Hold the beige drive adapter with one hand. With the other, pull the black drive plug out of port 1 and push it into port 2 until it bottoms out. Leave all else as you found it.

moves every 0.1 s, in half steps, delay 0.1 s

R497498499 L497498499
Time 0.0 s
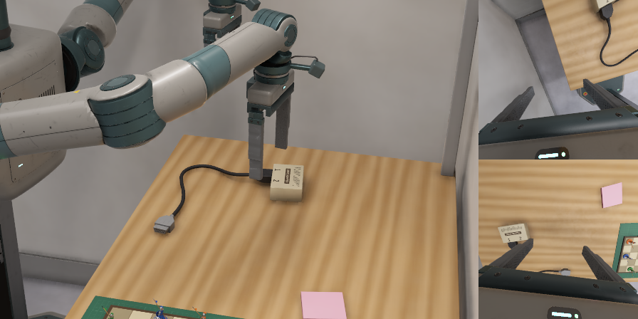C528 R518687596500600500460500408128e457633537 L494692712500600500460500408128e442629779

R494500506501500497500 L503498491
R490502514498498494500 L514500478501498502500
R485504524498496489500 L526500463501496502500e544464468
R481506532496494486500 L537502451502494503500e549428448
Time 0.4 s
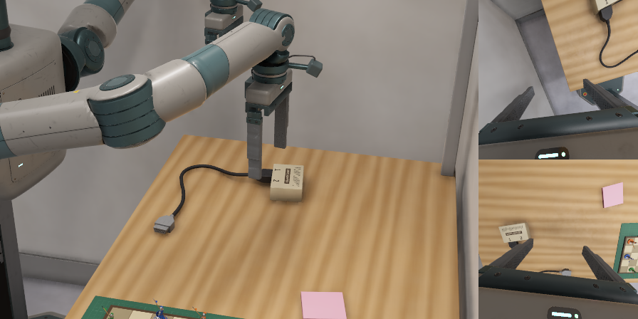C528 R517688597502600500461500408128e457633537 L496692711499600500461500408128e443629778

R476508540495492482500 L547502440501492504500e553404429
R471512550494490477500 L556502425501490504500e566394408
R465516559495490474490 L567502412501490504500e581404394
R463522568494488473500 L573504401501488504500e592418381
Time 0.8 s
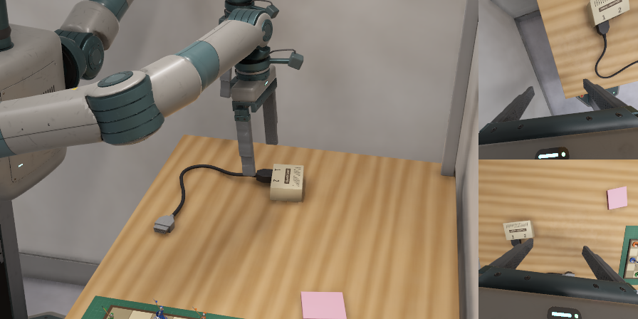C528 R514690604512599497465501406128e457631537 L504692701496600502465500406128e452615768

R465524574493488471477 L578506393501488504500
R467526577493488471500 L575508388501488504500
R469528580492488469486 L572510385499488506500
R473532583492488469500 L567514384499488506500e598496387
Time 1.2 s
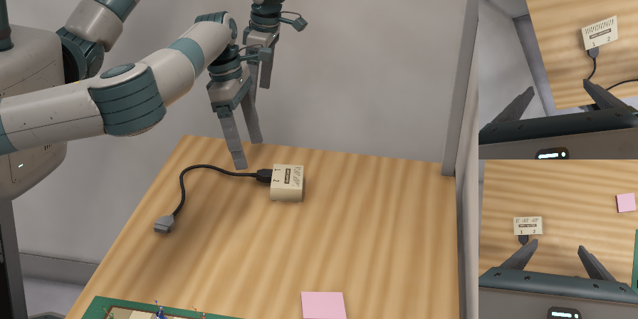C528 R509694616529596494471502404092e457629540 L516694684492600503472500404128e467602748

R480534585492488469486 L564518383498488504500e598522399
R485540587493488471500 L561524383501488504500e601548409
R494544588493488471487 L556528381501488504500e600564412
R503548587495486470500 L549538381501486504500e591562406
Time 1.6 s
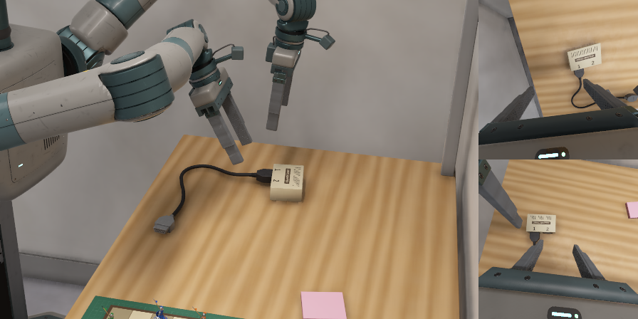C528 R506700630545589492478502402065e460628551 L527697666488599503478500402128e483603730

R511552586493486468496 L541548384501486504500
R520554578493488471500 L532558397501488504500
R527550566493490476500 L521562412499490503500e557554424
R528542549496492479500 L510558436499492503500e547556447
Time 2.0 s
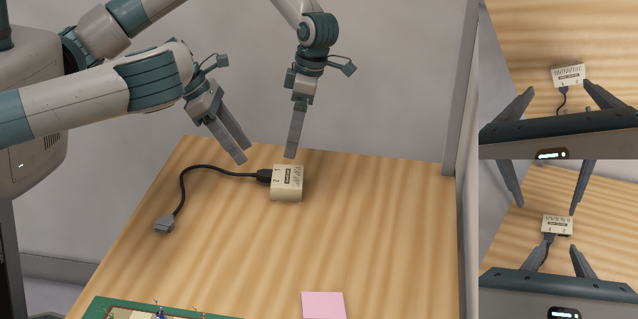C528 R508709643560580492485501401060e463631566 L534705648484599503485501401128e497611713

R527532533497494485500 L503550457498492501500
R517520518498496489500 L499532474
hold
R499502503501498497500
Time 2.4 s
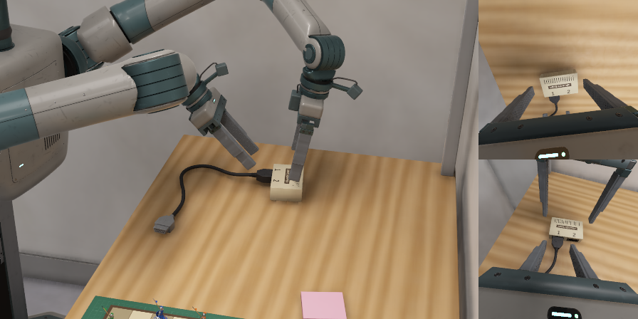C528 R513714649566575492488500401060e465635574 L535713641483598502489500401128e502618707

L496498498500500500500
L497498499
hold
hold
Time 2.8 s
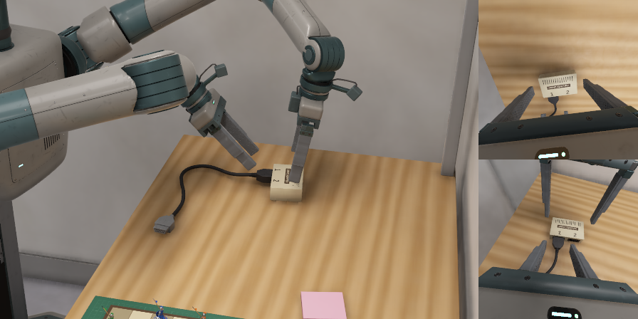C528 R513715649567574493489500401060e465636575 L535714640483598502489500401128e503618706

hold
R496496498 L497496499
L494496499
R496496498
hold
L497496499
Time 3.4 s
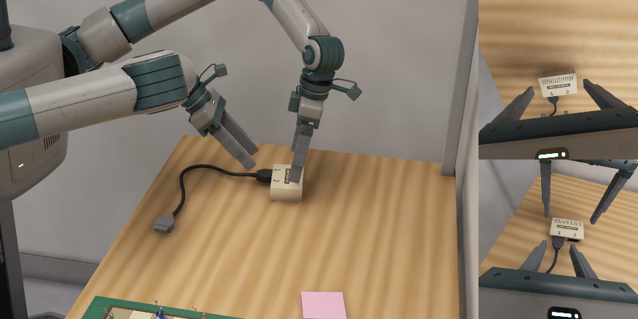C528 R512714649567574493489500401060e465636574 L535713640483598502489500401128e503618706

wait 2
R502502499 L497506499
R506508498 L496518501
R511518498 L493534500
R515526497 L491546501
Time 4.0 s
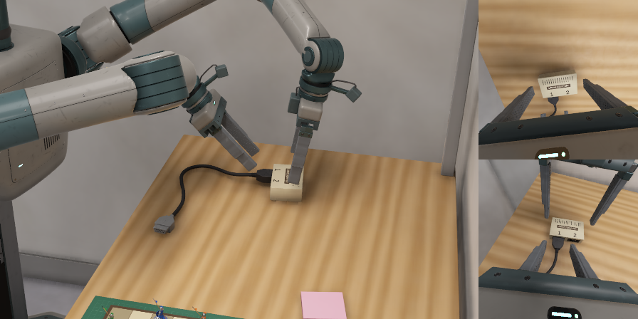C528 R513715649567574493489500401060e465636574 L535715640483598502489500401128e503618706

R519532497 L489554502
R524536496 L488556501
R524534496 L488544501
R521532498 L491530501
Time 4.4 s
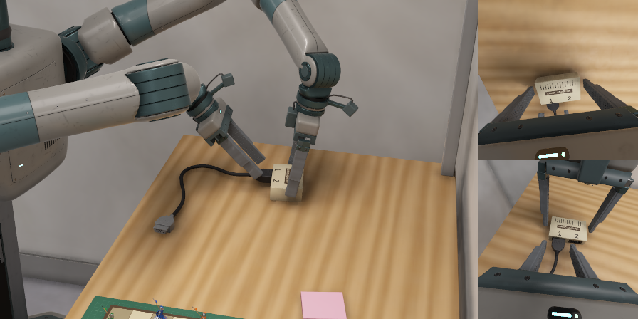C528 R517721649567574493489500401060e466640575 L534724641483598502489500401128e505622706

R517524496
R511516498
R504510499 L497500499
hold
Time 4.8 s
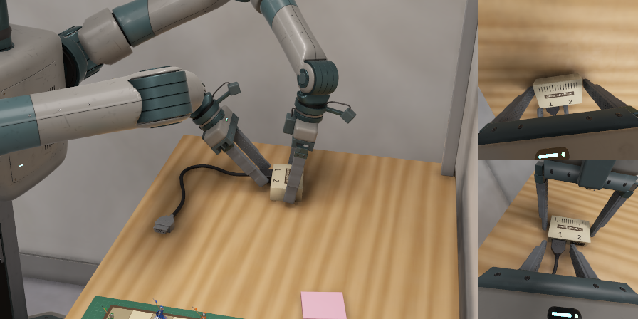C528 R520725648567574493489500401060e467643575 L533727641483598502489500401128e505623706

R499500498
L497498499500500500460
L497498499500500500460
L497498499500500500460
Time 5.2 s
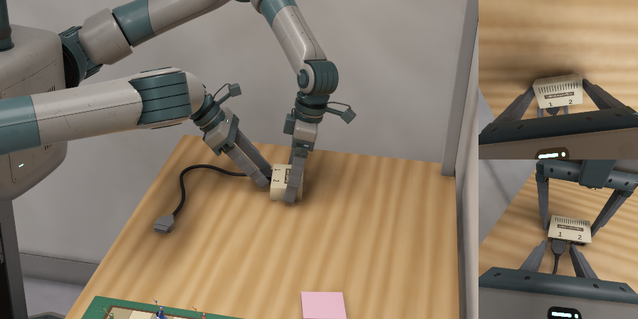C528 R520726648567574493489500401060e467644575 L533727641483598502489500401110e505623705

L497498499500500500490
R497498499500500500460 L497498499500500500490
R497498499500500500460 L497498499500500500490
R497498499500500500461
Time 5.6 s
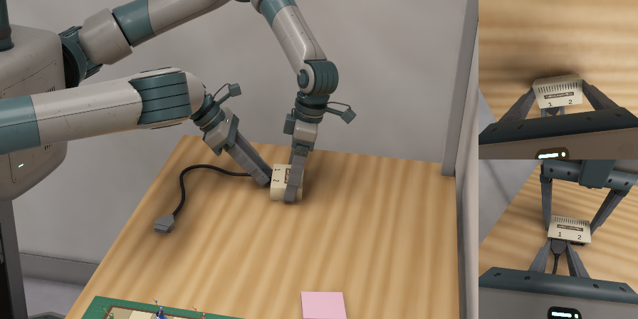C528 R520726649567574493489500401035e467644575 L533727641483598502489500401109e505623705

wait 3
R490498499
R484498501
R475498502
R469498504
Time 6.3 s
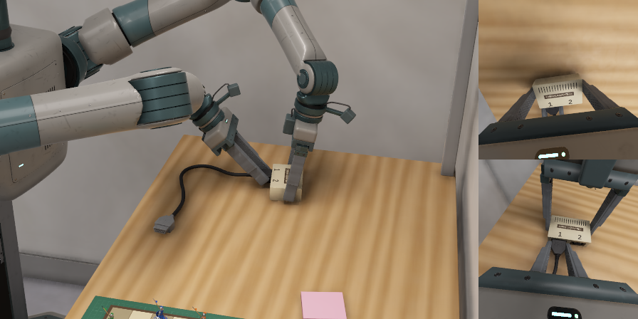C528 R520726648567574493489500401035e467644575 L533727641482598502489500401109e505623705

R464498504
R464498504
R469498501
R483498489
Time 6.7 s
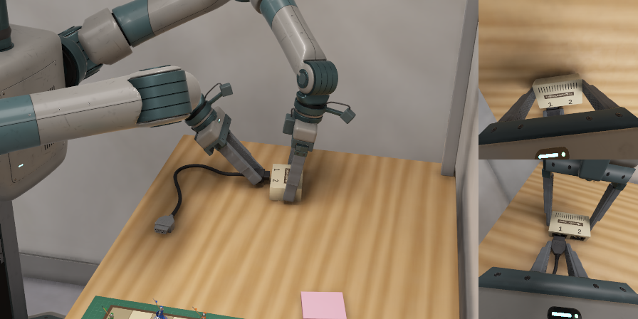C528 R515725649567574493489500401035e467643576 L533727641483598502489500401109e505623706

R489498476
R493498464
R495498456
R498498453
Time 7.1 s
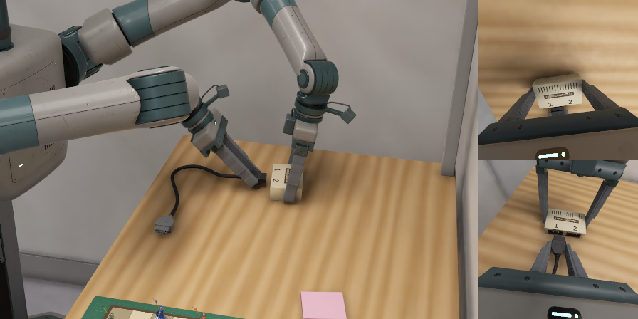C528 R514726645567574493489500401035e466642573 L533727641483598502489500401109e505623705

R499498455500498500500
R502498460
R502498470
R503498479
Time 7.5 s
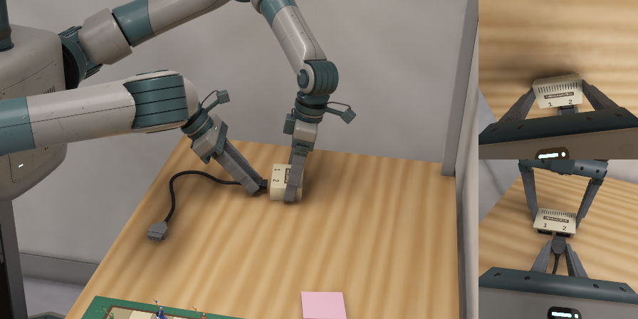C528 R514726638567574493490500401035e466641566 L533727641483598502489500401109e505623705

hold
hold
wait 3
R500496500
R502496499
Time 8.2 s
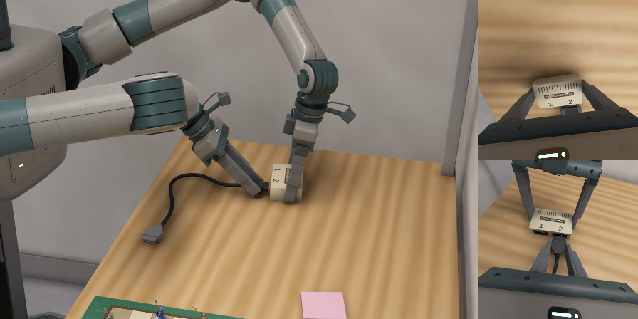C528 R515726637567574493490500401035e466641564 L533727641483598502489500401109e505623705

R504496499
R506498498
R509498496
R512498497
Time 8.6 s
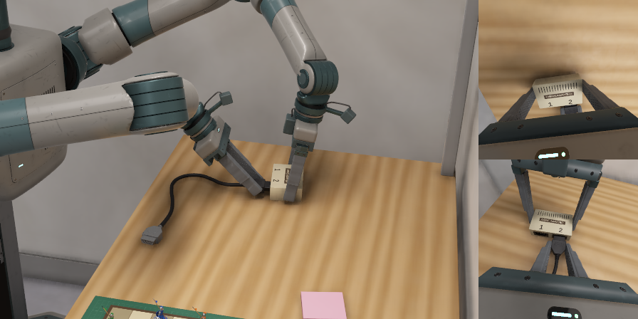C528 R516725637567574493490500401035e466641564 L533727641483598502489500401109e505623705

R517498496
R519498497
R524498496
R526498495
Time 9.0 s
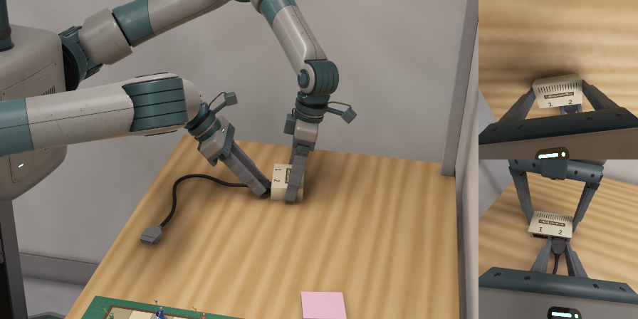C528 R518726636566575493490500401035e466641563 L534727641483599502489500401109e505623705

R527498494
R527498494
R526498495
R517498496
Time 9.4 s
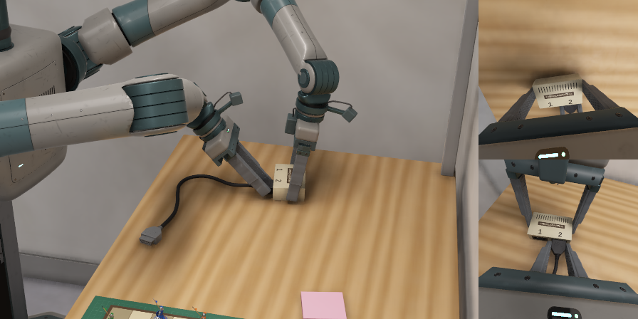C528 R520726636565575493490500401035e466642563 L534727641484599502490500400109e505623706

R505498497
R493498497
R484498498
R481498501
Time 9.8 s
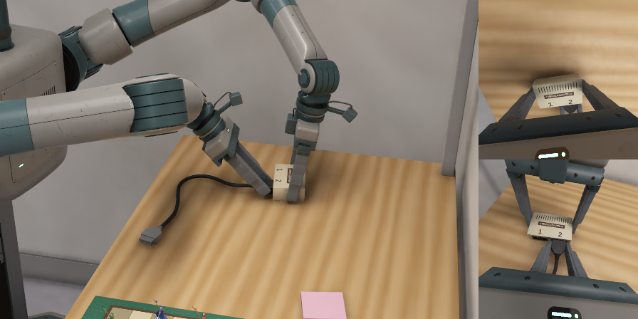C528 R520726636566575493490500401035e466642563 L534727641484599502490500401109e505623706

R484498501
hold
hold
hold
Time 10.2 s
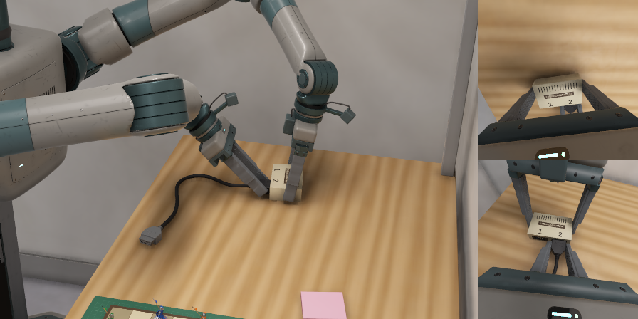C528 R518726636567574493489500401035e466642563 L533727641483598502489500401109e505623706

R493496500500498500525 L500498500500500500519
hold
hold
hold
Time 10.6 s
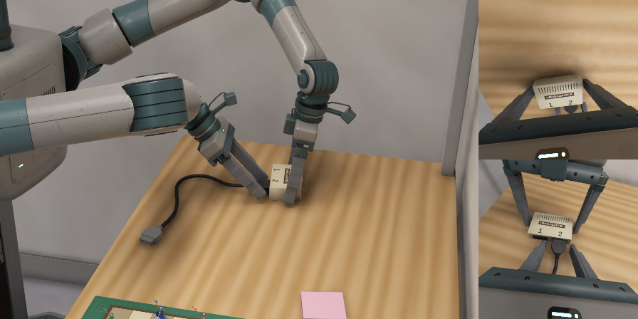C528 R518725636567574493490500401060e466641563 L533727641483598502489500401128e505623706

L499494498
R490488499 L499484498
R481476501 L502468499
R466454503 L506444498
R453436505 L511424498
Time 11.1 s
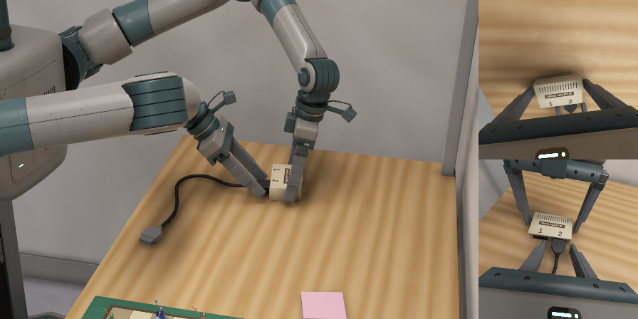C528 R517724636567574494490500400060e465640563 L533725641482598502489500401128e505623706

R447424507 L512410497
R444424506 L512408497
R453434505 L511420498
R466448503 L508440497
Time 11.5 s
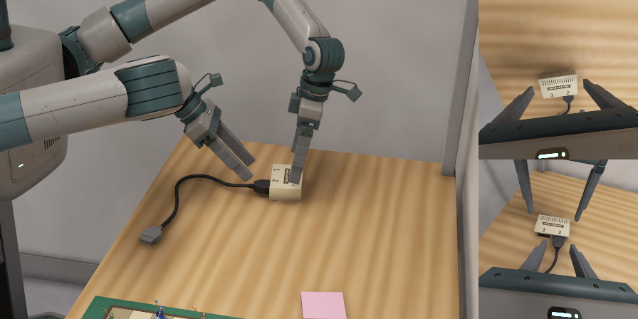C528 R509713637567574494490501400060e463632562 L535712640483598502489500401128e502617706

R479470502 L504464499
R490484499 L502482499
hold
hold
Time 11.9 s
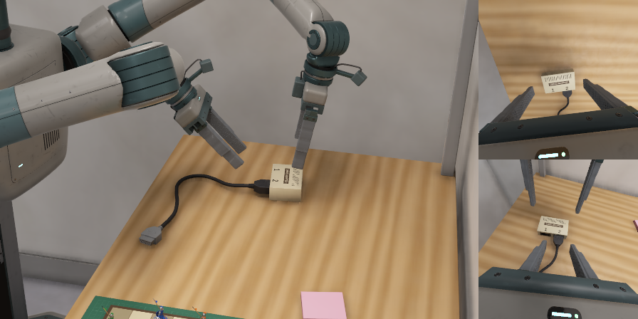C528 R505707638567574494490500400060e462628562 L537705640482598502489500401128e501615706

hold
hold
hold
hold
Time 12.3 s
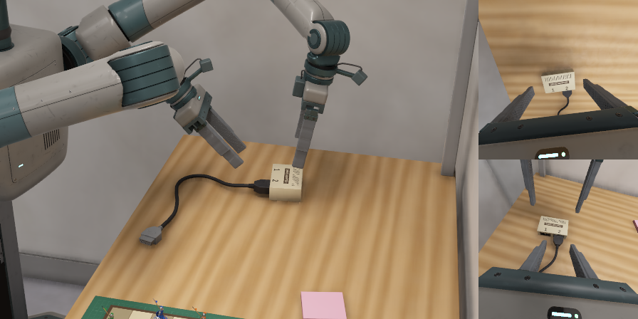C528 R505707638567574494490500400060e462628562 L537705640482598502489500401128e501614706

hold
hold
hold
hold
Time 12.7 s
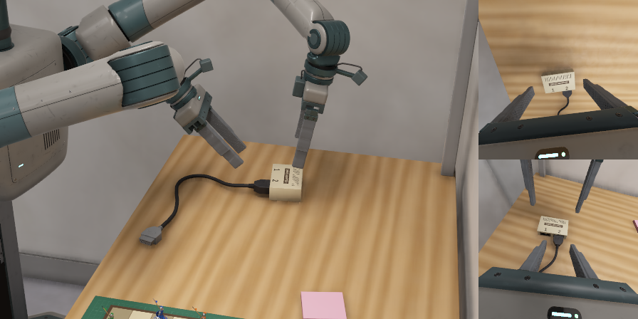C528 R505707638567574494490500400060e462628562 L537705640482598502489500401128e501614706

done
